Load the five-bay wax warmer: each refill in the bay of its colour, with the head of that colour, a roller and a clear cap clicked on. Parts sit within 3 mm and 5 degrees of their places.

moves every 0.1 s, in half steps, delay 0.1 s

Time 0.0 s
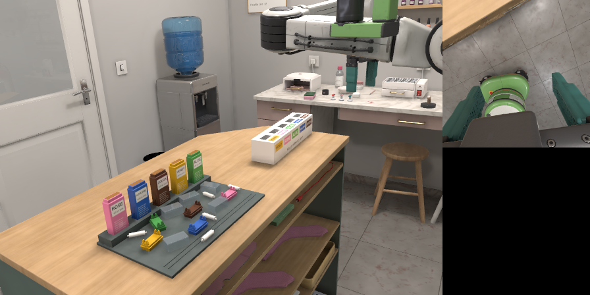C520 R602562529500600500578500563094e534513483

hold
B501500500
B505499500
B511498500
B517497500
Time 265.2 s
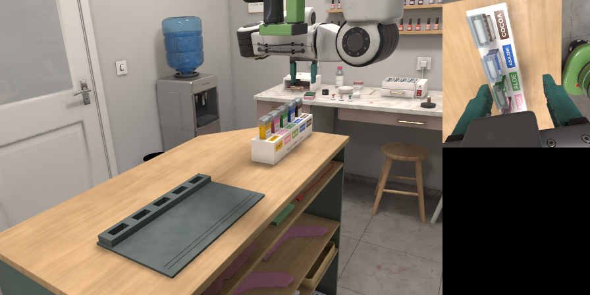C520 R576571610500600500584500445070e524524547

done
